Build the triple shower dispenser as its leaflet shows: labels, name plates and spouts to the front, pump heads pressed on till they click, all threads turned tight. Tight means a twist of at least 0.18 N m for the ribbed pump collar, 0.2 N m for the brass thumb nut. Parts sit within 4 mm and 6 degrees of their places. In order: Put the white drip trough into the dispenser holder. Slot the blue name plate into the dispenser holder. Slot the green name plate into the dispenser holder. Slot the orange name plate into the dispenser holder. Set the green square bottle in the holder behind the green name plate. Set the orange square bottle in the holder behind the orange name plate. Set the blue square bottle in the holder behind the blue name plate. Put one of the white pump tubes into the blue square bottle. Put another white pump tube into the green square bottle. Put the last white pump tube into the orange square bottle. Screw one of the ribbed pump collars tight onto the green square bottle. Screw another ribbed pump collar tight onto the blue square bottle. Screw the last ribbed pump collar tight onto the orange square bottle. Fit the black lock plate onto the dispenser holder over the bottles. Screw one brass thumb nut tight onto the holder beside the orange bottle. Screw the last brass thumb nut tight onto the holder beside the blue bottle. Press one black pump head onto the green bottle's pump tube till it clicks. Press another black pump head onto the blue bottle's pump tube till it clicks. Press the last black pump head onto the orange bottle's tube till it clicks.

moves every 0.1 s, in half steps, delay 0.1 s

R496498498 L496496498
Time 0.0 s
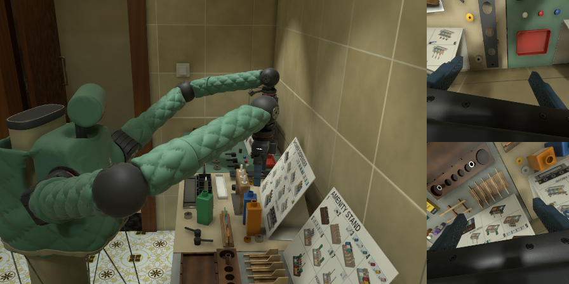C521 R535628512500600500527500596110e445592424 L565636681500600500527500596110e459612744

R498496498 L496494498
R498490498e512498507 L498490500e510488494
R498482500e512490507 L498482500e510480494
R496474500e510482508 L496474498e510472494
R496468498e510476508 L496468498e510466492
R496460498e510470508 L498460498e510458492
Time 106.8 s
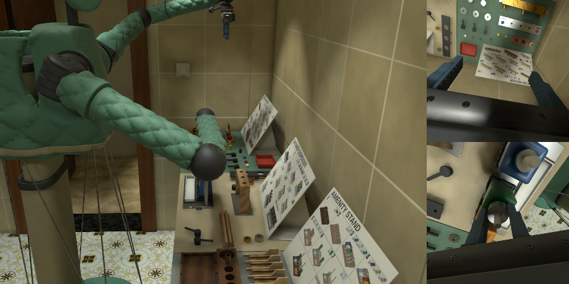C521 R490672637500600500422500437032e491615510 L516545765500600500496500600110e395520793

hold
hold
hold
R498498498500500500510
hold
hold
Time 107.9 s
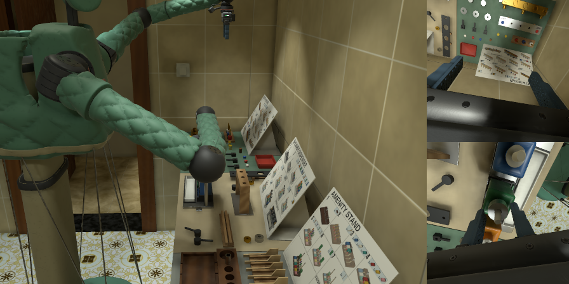C521 R490669637500600500415500448042e491615511 L516545765500600500496500600110e395520793

R516426465500446500500
R533450436500422500500
R544478414500408500500
R547498404500404500500
R548512406500404500503
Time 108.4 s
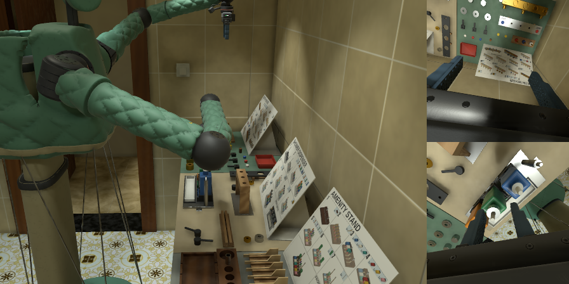C521 R496654625500600500453500412042e493600499 L516545766500600500497500600110e395520793

R548522406500402500500e479460427
R546524410500402500500
R546528408500402500500
R544528412500404500500
R546530410500406500500
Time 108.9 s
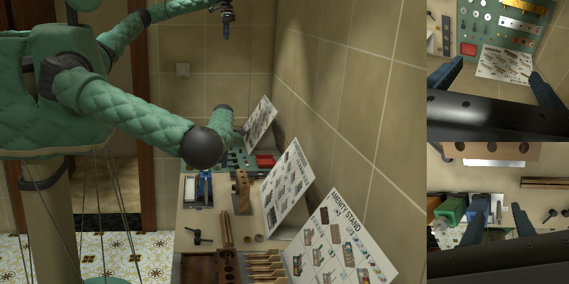C521 R509660602500600500537500407045e486590478 L516544765500600500496500600110e395520793

R546532412500406498500e476476455
R542532416500408498500e478476461
R542534414500406500500
R542534416500408500500
R544536416500408500503
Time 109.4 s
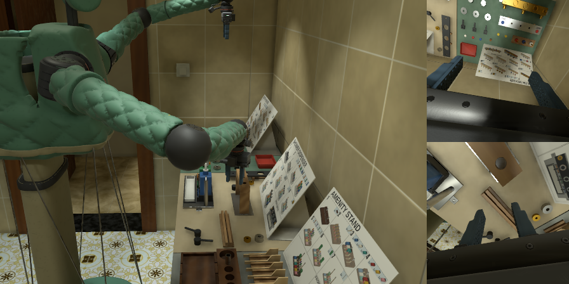C521 R521669579500600500594500466045e478583464 L516544765500600500497500600110e395520793

R542538418500406500500
R542540416500406500500e485488479
R542540416500406498500
R542540416500406498500
R540546418500406500500
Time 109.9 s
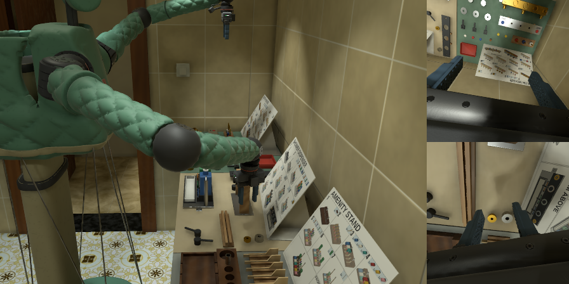C521 R533679558500600500589500546048e472580455 L516544765500600500496500600110e395520794

R538548424500410500500
R527550443500430500500
R516550463500450498500
R505534484500474498500
hold
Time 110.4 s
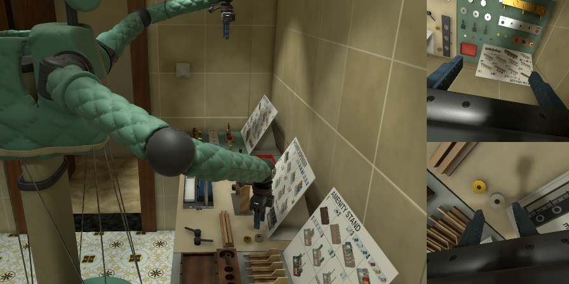C521 R541692542500600500539500592048e469582453 L516544765500600500496500600110e395520794

hold
R498496498500500500500
R498498498
hold
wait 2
R498516498e515508517
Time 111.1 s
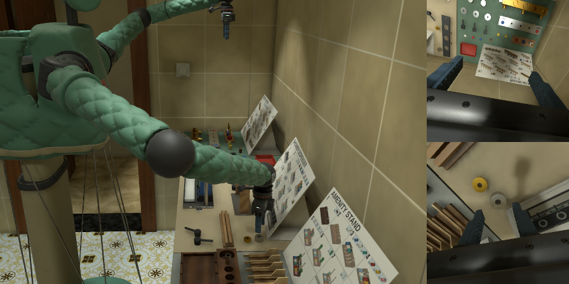C521 R542694541500600500535500594048e469583453 L516544765500600500497500600110e395520794

R498536498
R498542498
R498536498
R498534498
R498532498500500500460
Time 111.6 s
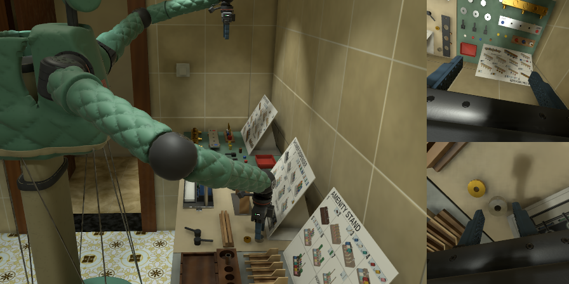C521 R542702541500600500535500594048e470586455 L516545765500600500496500600110e395520794

R498518498500500500460
R498506498500500500460
R498498498500500498468
R498494498
R496474500500496500500
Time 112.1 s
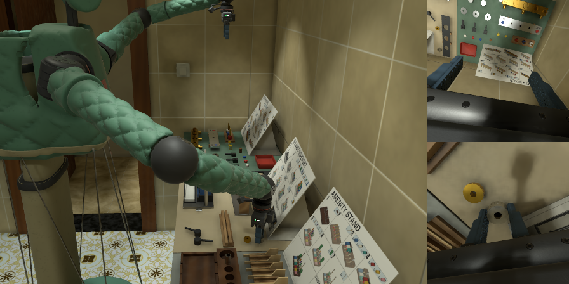C521 R542707541500600500535500594032e471589457 L516545765500600500497500600110e395520794

R492450508500492500500
R479436529500478500500
R463428554500464500500
R449428572500456500500e525472521
R446428581500452502500e531466527
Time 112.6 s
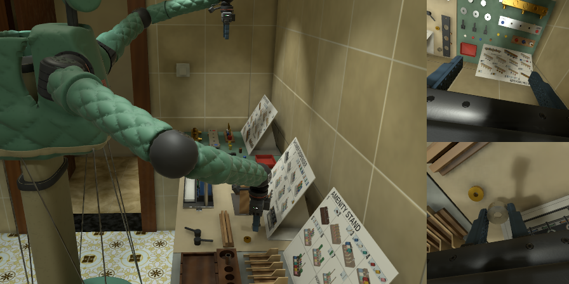C521 R538695547500600500520500598032e471583455 L516544765500600500496500600110e395520794

R442430585500448502500
R440430587500448502500
R440432587500450500500
R440434589500450500500
R438432591500448500500
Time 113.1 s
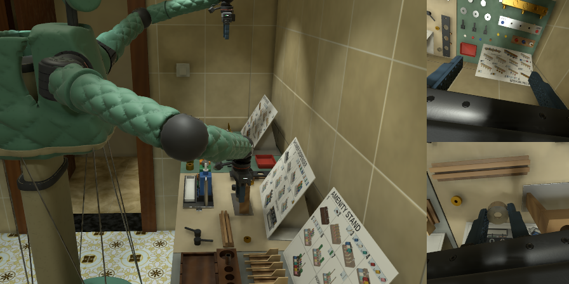C521 R523678570500600500476500597032e478575461 L516545766500600500496500600110e395520794

R438434591500446502500
R438434591500448502500e547472564
R438436591500450502500e547472568
R438438591502448500500e548468578
R438442591500448500500e548472582
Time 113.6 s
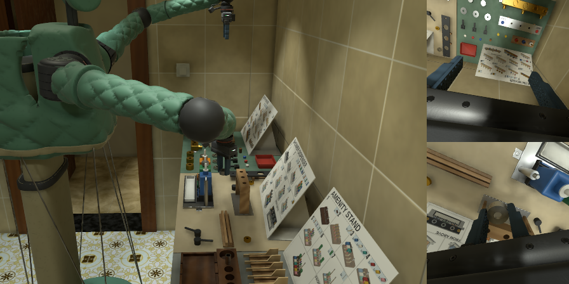C521 R508661594500600500434500575032e488567475 L516544766500600500496500600110e395520794

R438446589500450500500
R438454587500452502500
R455480564500466502500
R470510539502478500500
R485516515502490500500
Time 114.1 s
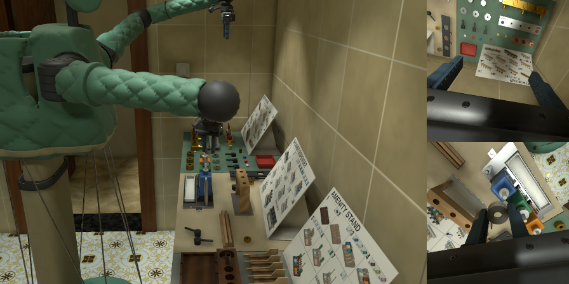C521 R493649616500600499409500542032e498562494 L516544766500600500497500600110e395520793

hold
hold
R498498498
R498502500
R496520496
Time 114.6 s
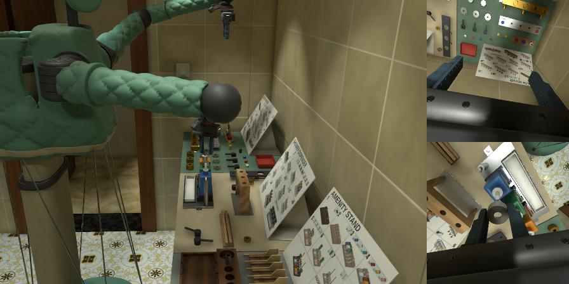C521 R492652618500600500407500538032e499563497 L516544765500600500497500600110e395520793

R494542490
R495554488
R495556488
R498552492
R496546496
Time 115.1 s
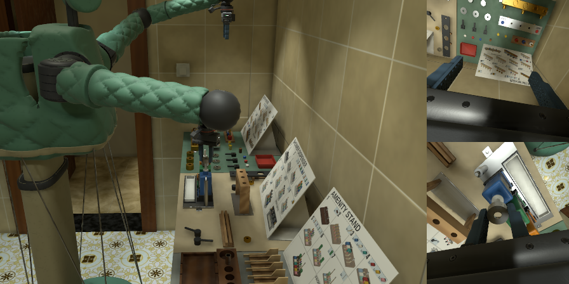C521 R491661617500600500407500538032e499570497 L516545766500600500496500600110e395520793

R498528500
R498516498e503510516
R498508498
R498508498
hold
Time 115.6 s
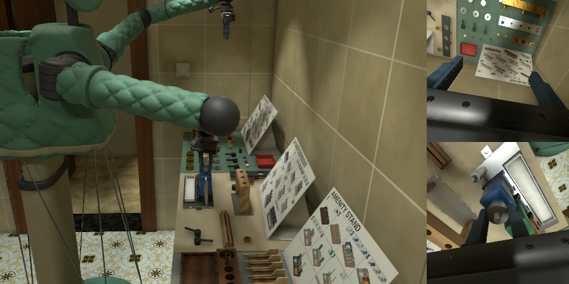C521 R491670617500600500407500538032e499574498 L516544766500600500496500600110e395520793

hold
hold
hold
R498498498500536498500
R498498498500574498500
R498498498500598500500
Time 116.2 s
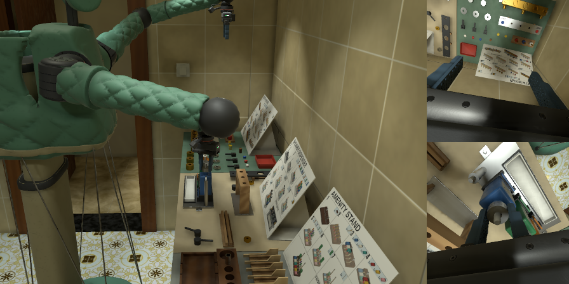C521 R491671617500600500411500546032e498575497 L516545765500600500497500600110e395520793

R498498496500612500500
R498498498500616500500
R498500498500616498500e490542496
R498498498500616498500
R498498498500618500500
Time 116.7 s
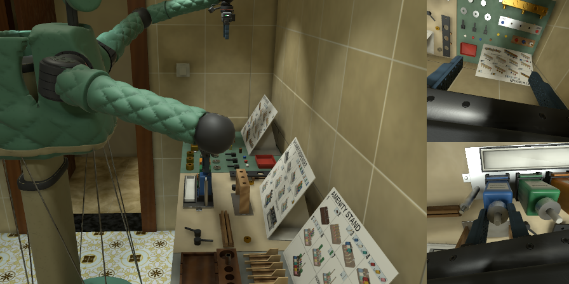C521 R491671617500600500488500599032e495586494 L516544765500600500496500600110e395520793

R498498498500616500500
R498498498500618500500
R498500498502614498500
R498500498500618498500e486546501
R498498498500616500500
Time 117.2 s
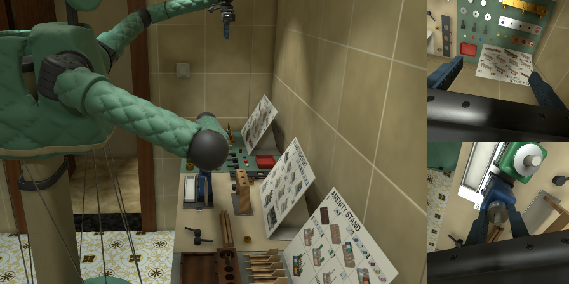C521 R491671617500600500580501559032e491598492 L516545765500600500496500600110e395520793

R498498498500618500500
R498498498500618498500
R498500498500618498500
R498500498502618498500
R498498498502616498500e478550507
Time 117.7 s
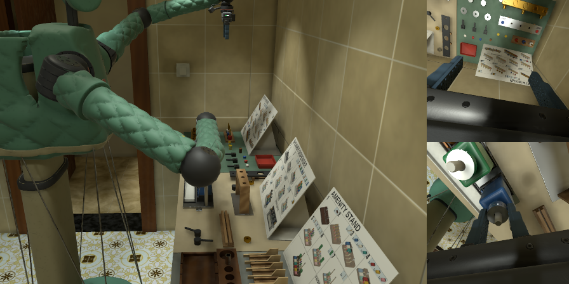C521 R491671617499600500591500459032e485611491 L516545765500600500497500600110e395520793

R498498498500618500500
R498500498500616500500
R498498498500618500500
R496498498500620500500
R498500500500616500500
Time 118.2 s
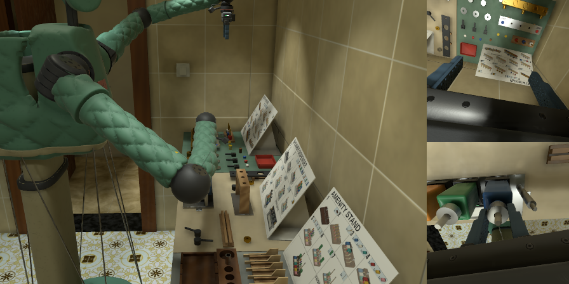C521 R491671617500600500509500400032e478624491 L516545765500600500497500600110e395520793

R498500500500618498500e471554519
R498498498500616498500
R498498498500614500500
R498498498502604500500
R498498500500582500500
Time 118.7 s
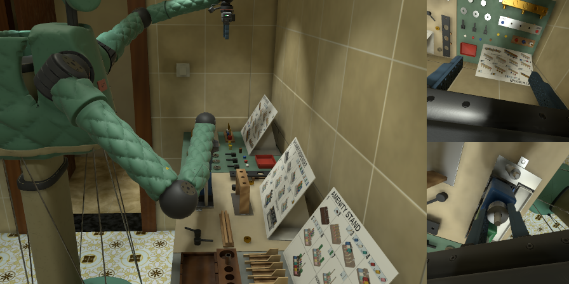C521 R491672617500600500418500443032e469639494 L516545765500600500496500600110e395520793

R498498500500550500500
R498498498
hold
hold
R498498498500500500510
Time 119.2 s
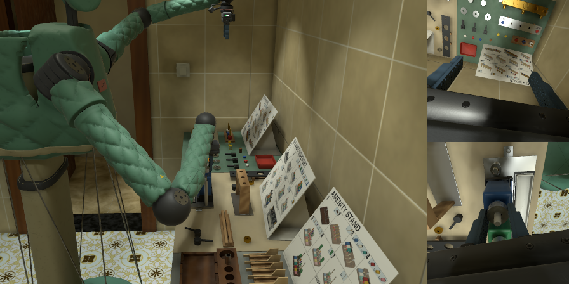C521 R491672617500600500402500478032e464646497 L516544765500600500497500600110e396520793

R498498498500500500509
hold
hold
R498498498500494500500
R498498498500464500500
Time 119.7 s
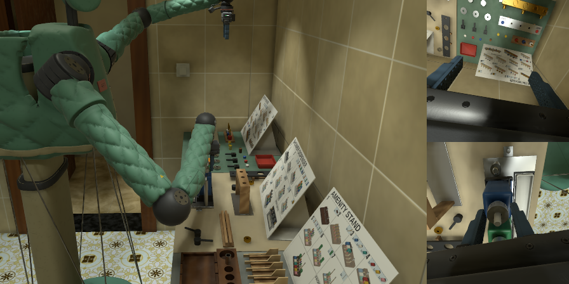C521 R491672617500600500402500478041e464646497 L516545765500600500496500600110e395520793

R498496498500428500500
R500496498500402498500
R498496498500388500500
R498496498500382500500
R498496498502382500500
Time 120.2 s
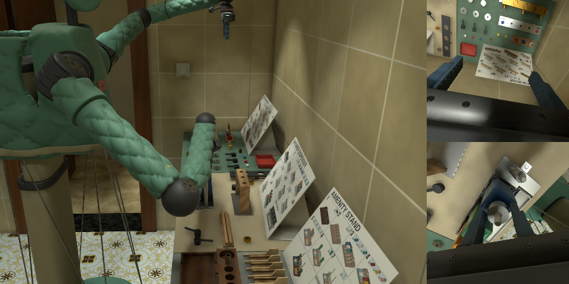C521 R491672617500600499445500417041e471636494 L516545765500600500496500600110e395520793

R498496498502382500500e540438494
R498496496500380500500
R498496498500382500500
R498498498500382502500
R498496498500380502500
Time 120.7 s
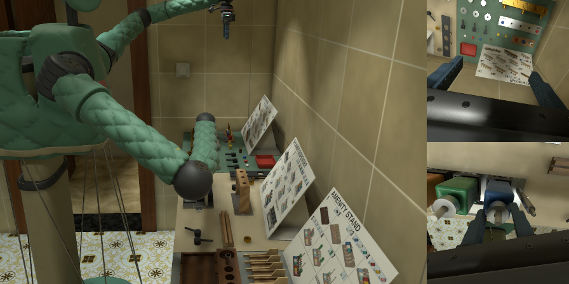C521 R491672617500600500546500411041e481620491 L516544765500600500496500600110e395520793

R500496498500380500500
R498496498500382500500
R498496498500382500500e528444509
R498496498500382500500
R498496498500382500500
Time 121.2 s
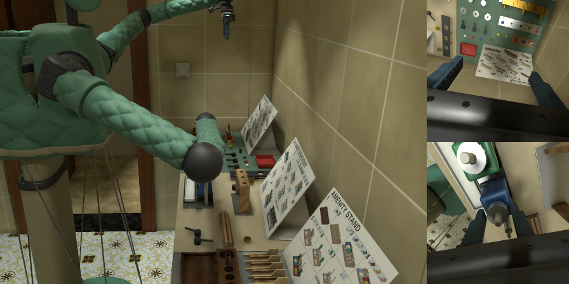C521 R491672617500600499600500498041e488606491 L516544765500600500496500600110e395520793

R498498498500380500500
R498496498502380502500
R498496498500378502500
R498498498500382500500
R498496500500382500500
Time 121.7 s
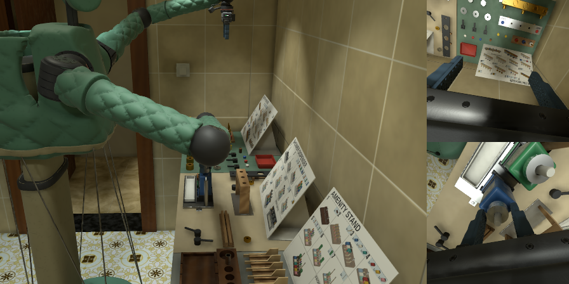C521 R491671617500600500548500588041e493593493 L516545765500600500496500600110e395520793

R498496498500384500500e519454517
R498496498500382500500
R498498496500382500500
R498498498500382500500
R498496498500384500500
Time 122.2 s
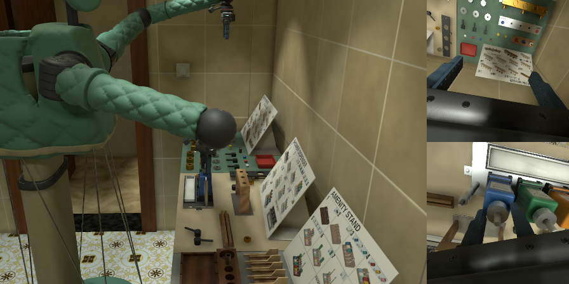C521 R491672617500600500447500585041e497582495 L516545765500600500496500600110e395520793

R498496498500408500500
R498496498500432500460
R498498498500466500500
R498498498500488500500
hold
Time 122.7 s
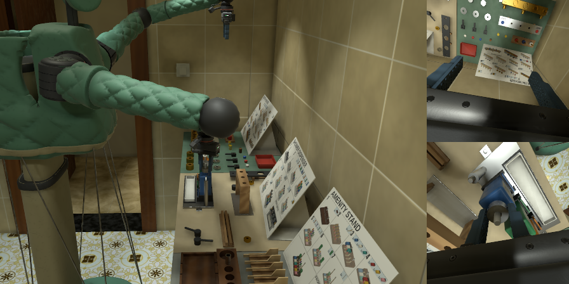C521 R491671617500600500408500538032e499575498 L516545765500600500496500600110e395520793

R498498498500506500500
R498498498500538500500e500512504
R498498498500572500500
R498498498500598500500
R498498498500610500500
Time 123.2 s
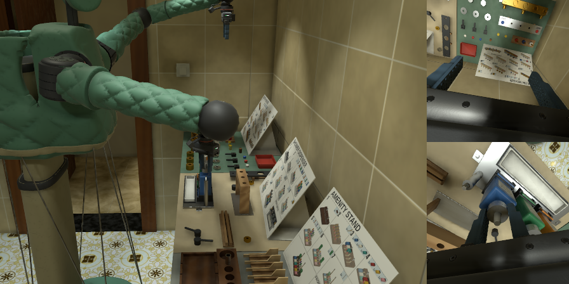C521 R491671617500600500420500560032e498577497 L516544765500600500497500600110e395520793

R498498498500614500500
R498498498500616500500
R496498498500620500500e490542496
R496498498502618500500
R498498498502616500500
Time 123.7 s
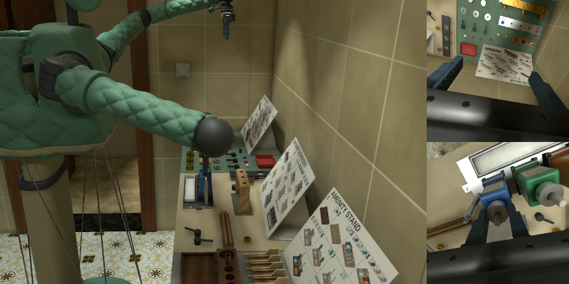C521 R491672617500600500520500598032e495588494 L516545765500600500496500600110e395520793

R498498498500618500500
R498498498500620500500
R498498498500618498500
R498498498500618498500
R498498498500616500500
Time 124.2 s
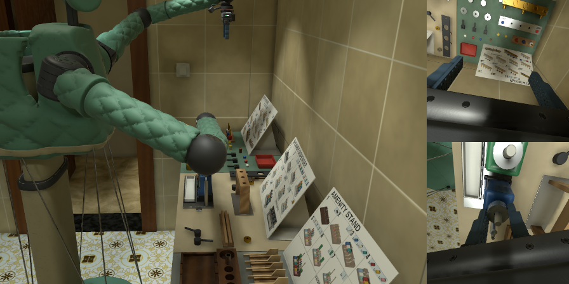C521 R491672617500600500595500531032e490600492 L516544765500600500496500600110e395520793

R498498500500618500500e482548505
R498498500500618498500
R498498498500616498500
R498498498502618498500
R498498498502618500500
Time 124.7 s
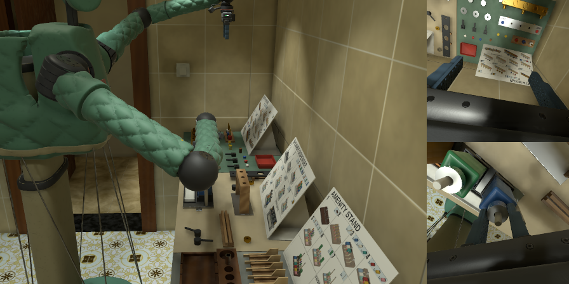C521 R491672617500600500574500432032e484613491 L516545765500600500496500600110e395520793

R498498498500616500500
R498498498500618500500e477550513
R498498498500616500500
R498498498500616500500
R498498500500616500500
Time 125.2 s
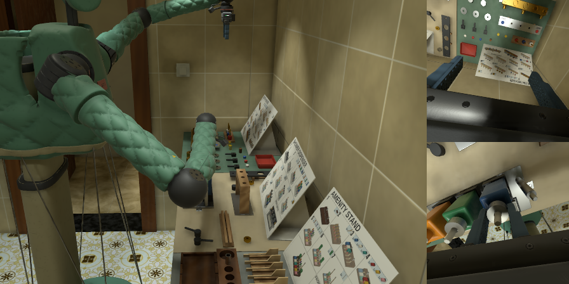C521 R491672617499600500478500402032e477627491 L516544765500600500496500600110e395520793

R498498500500618500500
R498498498500614500500
R498498498500604498500
R498498498500584498500
R498498498500550500500
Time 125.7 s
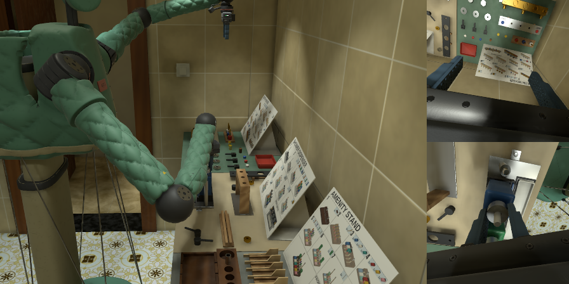C521 R491672617500600500409500458032e467642495 L516545765500600500496500600110e395520793

R498498498500520500500
hold
hold
R498498496500500500510
R498498496500500500509
hold
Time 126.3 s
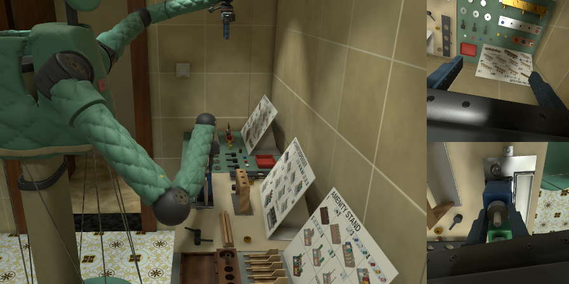C521 R491672617500600500402500479032e464646497 L516545765500600500496500600110e396520793

R498498498
R498498498500494500500
R498496498500462500500
R498496498500428500500
R500496498500402500500
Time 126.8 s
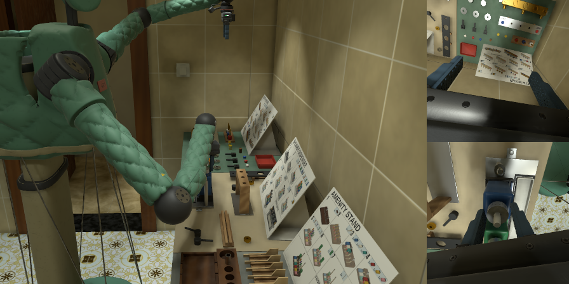C521 R491672617500600500407500462041e465644496 L516544765500600500496500600110e395520793

R498498498500388500500e547436488
R498496498502382500500
R498496498502382500500
R498496498500380500500
R498496498500382500500
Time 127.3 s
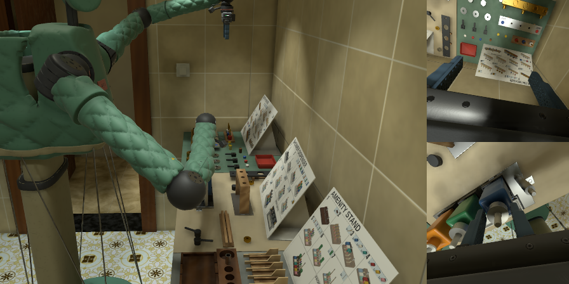C521 R491672617500600500483500401041e476629492 L516545765500600500496500600110e395520793

R498496498500384500500
R498498498502384500500
R498498498500382502500
R498496498500380500500e532442508
R498496498500382500500
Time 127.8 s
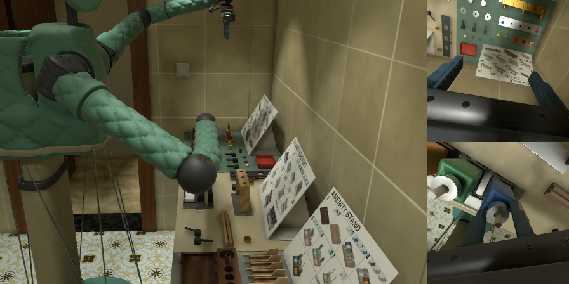C521 R491672617500600499578500437041e483615491 L516544765500600500496500600110e395520793

R498496498500384500500
R498498498500384502500
R498496498500382502500
R498496498502382500500
R498496498502384500500
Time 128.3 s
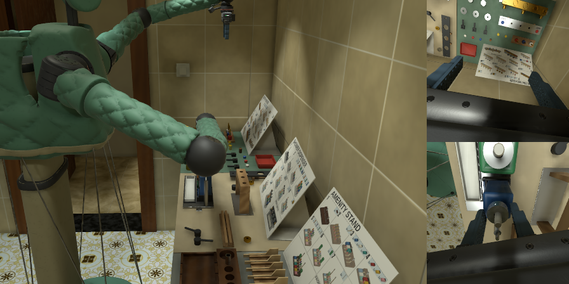C521 R491672617500600499593500537041e490601492 L516545765500600500496500600110e395520793

R498498498500380500500e523450515
R498496498500380500500
R498496500500382500500
R498498498500384500500
R498498498500382500500
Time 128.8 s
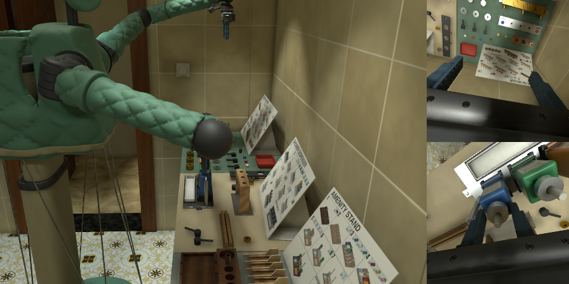C521 R491672617500600500513500599041e494589494 L516545765500600500496500600110e395520793

R498496496500382500500
R498496498500380500500
R498498498500384500500e517456525
R498498498500408500500
R498496498500438500460
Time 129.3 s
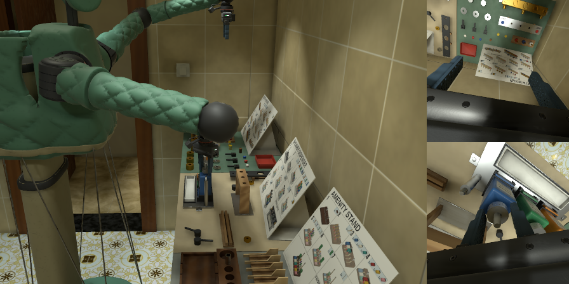C521 R491672617500600500427500568041e498577497 L516544765500600500496500600110e395520793

R498496498500466500500
hold
R498498496500498500500
hold
hold
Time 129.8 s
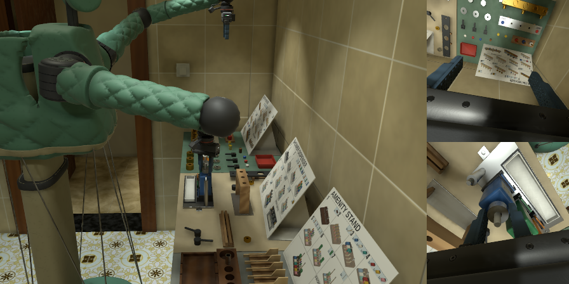C521 R491672617500600500410500543032e499574498 L516544765500600500497500600110e395520793

R498498498500506500500
R498498498500536500500
R498498498500572500500
R498498498500600500500
R498498498500612500500
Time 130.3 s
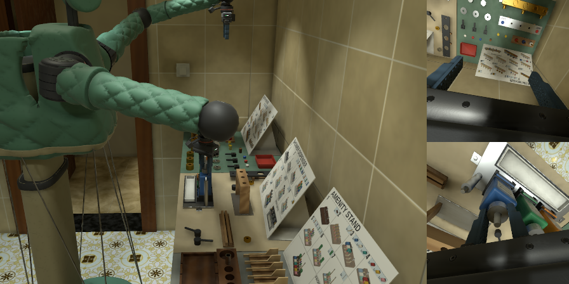C521 R491672617500600500430500571032e498577497 L516545766500600500496500600110e395520793

R498498498500618500500
R498498498500618500500
R498498498500620500500
R498498498500622498500e488544499
R498498498500618498500
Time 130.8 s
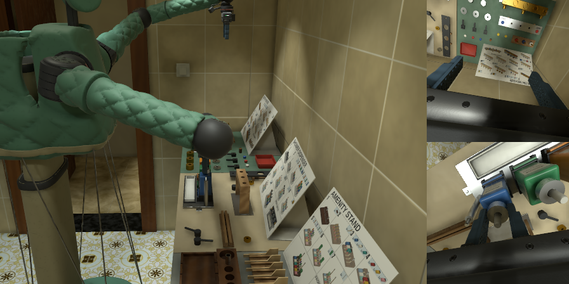C521 R491672617499600500527501596032e494589494 L516544765500600500496500600110e395520793

R498498498500620498500
R498498498502618500500
R498498498502620500500
R498498498500618500500
R498498498500618498500e482548503
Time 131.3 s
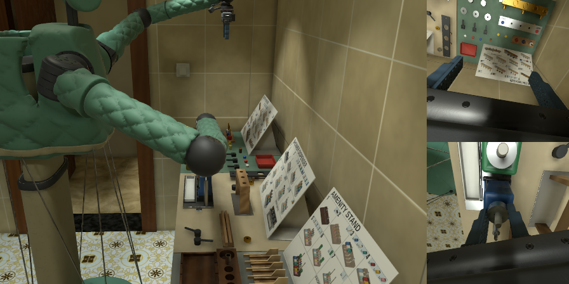C521 R491672617499600500597501522032e490601491 L516544765500600500496500600110e395520793

R498498498500620498500
R498498498500618500500
R498498498500618500500
R498498498500618498500
R498498498500618498500e478550509
